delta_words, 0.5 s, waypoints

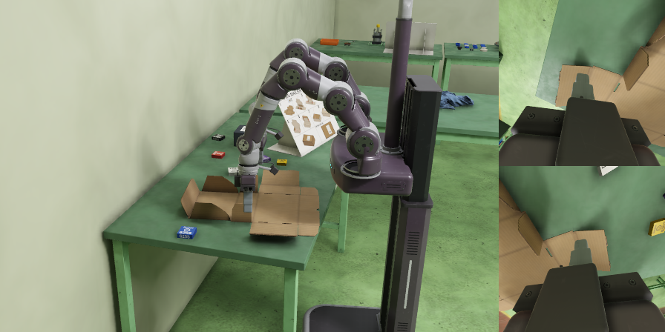R 43 859 2150, 4 99 16, 20 -16 97, 0. L -4 859 1714, -1 99 -17, 2 17 99, 0. Base. Camera 965, 0 38 93, 100 0 0

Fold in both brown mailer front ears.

R right 0 tipaway 0 L right 0 B447499500
